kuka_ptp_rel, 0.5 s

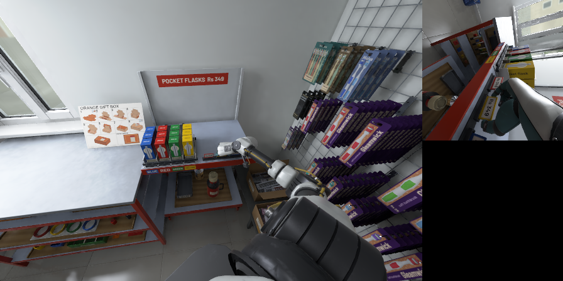R joints 0 53 88 77 -43 -83, 485 -508 38, 51 -32 -80, 53 85 0, 36, tips 15 11 124, 15 80 126, 6 44 71, -10 41 63, -21 39 57. Torso joints 422. Base. Head -40 40. Camera 58 -61 674, 58 -49 -65, -64 -77 0

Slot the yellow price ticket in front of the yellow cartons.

PTP_REL {A1 -1.54, A2 7.56, A3 12.24, A4 -4.67, A5 -1.27, A6 16.67}
GRIP(21.4)
SET_middle({middle_x 0.0, middle_y 0.1, middle_z -2.9})
SET_ring({ring_x 0.1, ring_y 1.0, ring_z -2.6})
SET_little({little_x -0.2, little_y 0.9, little_z -1.2})
